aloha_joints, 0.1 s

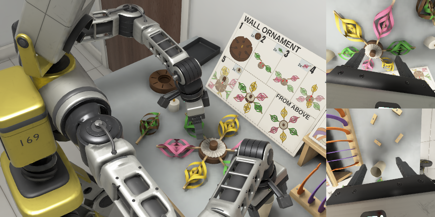R joints 90 93 -96 122 -110 77 -65, 373 -437 134, 28 -18 -94, -96 -14 -25, 84. L joints 84 1 -91 91 -106 84 -114, 396 -101 113, 16 -9 -98, 43 90 -1, 85. Torso joints 383. Base. Camera -127 -742 974, 38 61 -70, 85 -53 0
[1.462, 0.010, -1.587, 1.591, -1.842, 1.471, -1.997, 0.78, 1.576, 1.620, -1.672, 2.124, -1.927, 1.339, -1.130, 0.76, 0.383, 0.000, 0.000, 0.000]

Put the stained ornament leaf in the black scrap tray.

[1.450, 0.139, -1.589, 1.869, -1.928, 1.516, -1.560, 0.78, 1.575, 1.620, -1.672, 2.124, -1.929, 1.339, -1.129, 0.76, 0.384, 0.000, 0.000, 0.000]
